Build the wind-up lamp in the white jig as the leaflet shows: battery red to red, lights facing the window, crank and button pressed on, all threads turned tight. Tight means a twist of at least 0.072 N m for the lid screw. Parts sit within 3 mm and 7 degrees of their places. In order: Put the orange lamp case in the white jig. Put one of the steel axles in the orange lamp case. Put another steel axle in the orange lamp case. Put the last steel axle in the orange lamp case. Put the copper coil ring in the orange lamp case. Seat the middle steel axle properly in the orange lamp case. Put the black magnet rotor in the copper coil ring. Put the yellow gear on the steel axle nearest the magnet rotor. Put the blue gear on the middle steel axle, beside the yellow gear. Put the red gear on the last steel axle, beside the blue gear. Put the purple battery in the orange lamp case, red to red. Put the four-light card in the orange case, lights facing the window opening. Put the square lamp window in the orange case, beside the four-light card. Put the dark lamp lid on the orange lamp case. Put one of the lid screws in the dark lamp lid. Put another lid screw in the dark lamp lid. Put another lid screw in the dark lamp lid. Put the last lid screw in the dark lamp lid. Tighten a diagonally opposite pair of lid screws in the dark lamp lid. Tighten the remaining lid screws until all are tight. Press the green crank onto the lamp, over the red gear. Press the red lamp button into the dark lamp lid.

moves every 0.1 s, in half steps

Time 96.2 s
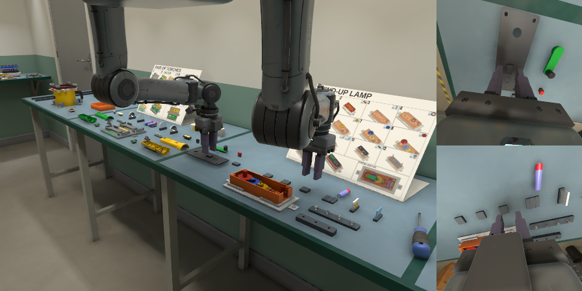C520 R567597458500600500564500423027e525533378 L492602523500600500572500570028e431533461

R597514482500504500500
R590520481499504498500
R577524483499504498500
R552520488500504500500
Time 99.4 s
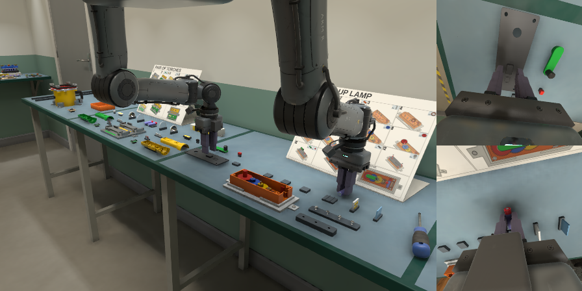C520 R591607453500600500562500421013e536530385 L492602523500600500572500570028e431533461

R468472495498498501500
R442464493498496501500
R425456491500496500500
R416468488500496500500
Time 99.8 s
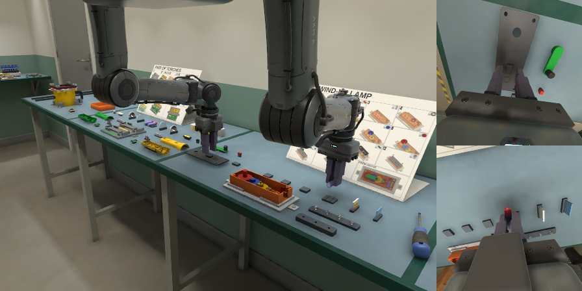C520 R582600452500600500563500422013e527532378 L492602523500600500572500570028e431533461

R415484487500496500500
R416492488500496500500
R416494488498496501500
R416498488498496501500
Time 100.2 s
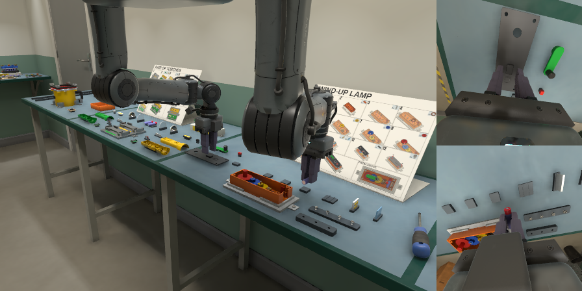C520 R560596449501600500566499425013e520533368 L492602523500600500572500570028e431533461

R417502490501496502500
R426504490501496502500
R436504491500496500500
R456504494
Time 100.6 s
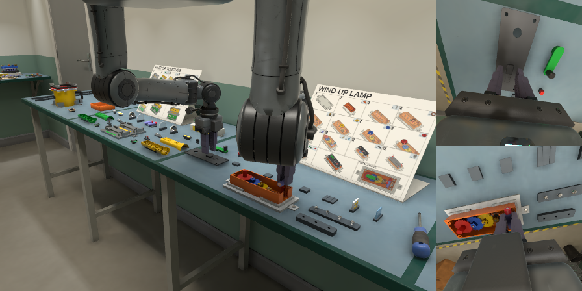C520 R544597446500600500568500427013e517533360 L492602523500600500572500570028e431533461

R476506497500498500500
R490514499
R497518499
R500512500
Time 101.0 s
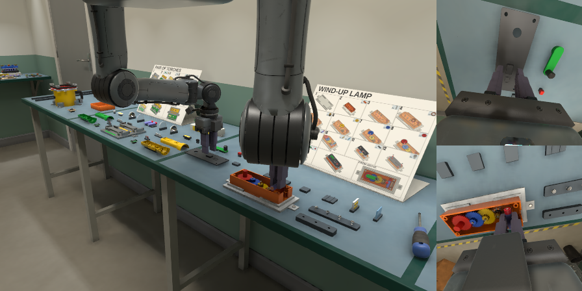C520 R540599446500600500569500427013e517533359 L492602523500600500572500570028e431533461

hold
hold
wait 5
R500502500
R498504501
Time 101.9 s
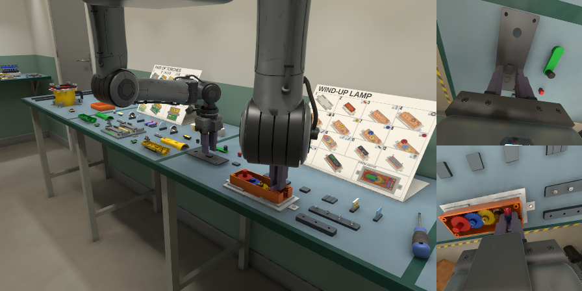C520 R540600446500600500569500427013e518533359 L492602523500600500572500570028e431533461

R498506501
R500506500
hold
R500504500
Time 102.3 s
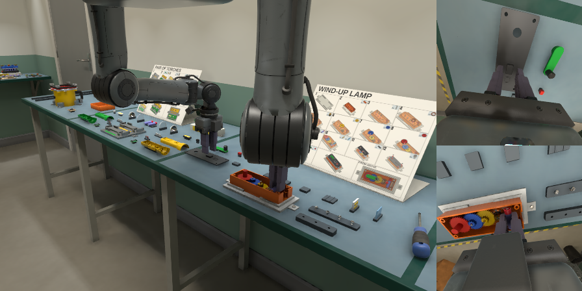C520 R540601446500600500569500427013e518533359 L492602523500600500572500570028e431533461

R500506500
R500506500
R500508500
R500512500
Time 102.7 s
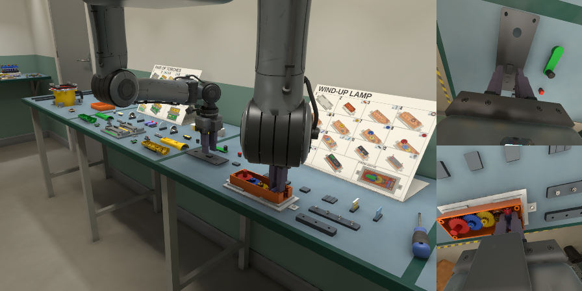C520 R540602446500600500569500427013e518533359 L492602523500600500572500570028e431533461

R500514500
R499514498
R499512498
R499510498
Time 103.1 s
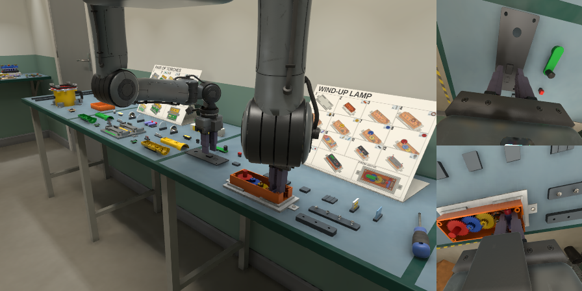C520 R540604446501600500569500427013e518533360 L492602523500600500572500570028e431533461

hold
hold
R500500500
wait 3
R500500500500500500510
R500500500500500500505
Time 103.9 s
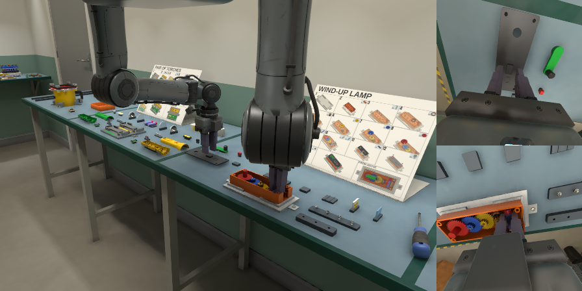C520 R540604446501600500569499427013e518533360 L492602523500600500572500570028e431533461

hold
hold
hold
hold
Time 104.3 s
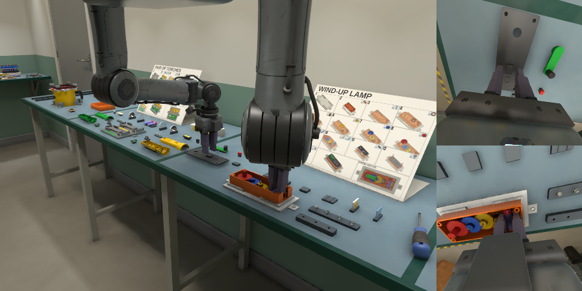C520 R540604446501600500569499427018e518533360 L492602523500600500572500570028e431533461

hold
hold
R500488500
R499478498501500502482
R497484499
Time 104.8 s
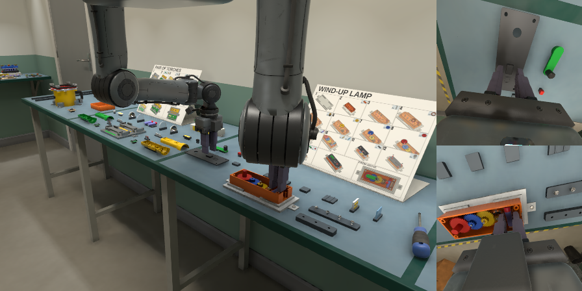C520 R540601446500600500569500427018e517533359 L492602523500600500572500570028e431533461

R496494502
hold
hold
hold
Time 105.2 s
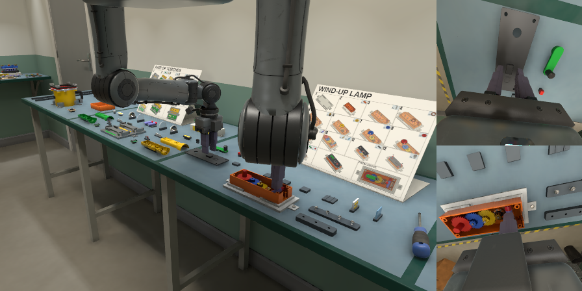C520 R540600446500600500569500427000e517533360 L492602523500600500572500570028e431533461

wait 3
R500502500
R500504500
R500512500
R500520500
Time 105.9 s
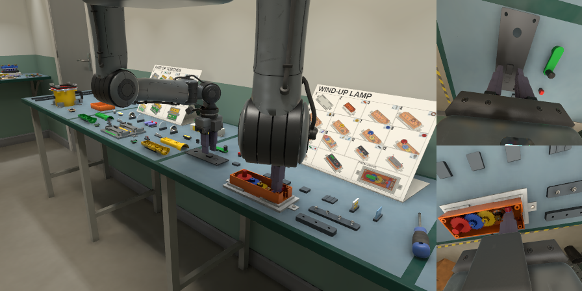C520 R540602446500600500569500427000e517533360 L492602523500600500572500570028e431533461

R499522498
R499526498
R499520498
R499514498
